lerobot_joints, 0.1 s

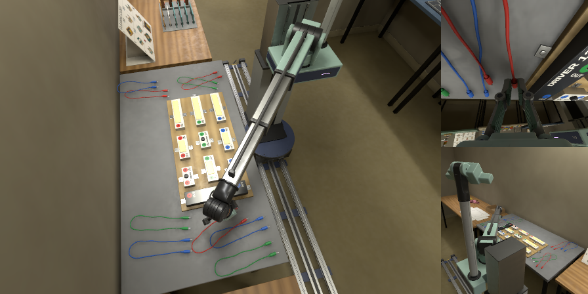R joints 40 84 258 249 10 -108 34, 740 -537 46, -19 38 -90, -95 -30 7, 12. Torso joints 705. Base. Camera 1033 -663 1096, -50 12 -86, 22 98 0
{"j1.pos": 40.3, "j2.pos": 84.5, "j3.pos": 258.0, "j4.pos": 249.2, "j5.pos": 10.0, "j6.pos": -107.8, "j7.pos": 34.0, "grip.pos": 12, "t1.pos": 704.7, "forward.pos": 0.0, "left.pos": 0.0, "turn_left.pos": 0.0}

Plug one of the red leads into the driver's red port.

{"j1.pos": 40.2, "j2.pos": 86.4, "j3.pos": 242.7, "j4.pos": 233.9, "j5.pos": 2.3, "j6.pos": -101.2, "j7.pos": 39.3, "grip.pos": 0, "t1.pos": 704.7, "forward.pos": 0.0, "left.pos": 0.0, "turn_left.pos": 0.0}
